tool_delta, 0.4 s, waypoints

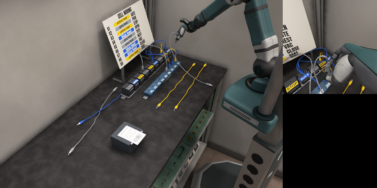R 215 785 1514, -55 83 -1, 10 8 99, 3, tips 18 31 109, 19 54 110, 7 45 62. Base. Camera 1027, 0 63 77, 100 0 0

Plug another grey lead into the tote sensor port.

R536552619493522496497t501517489i505479484m500500500 B500500500
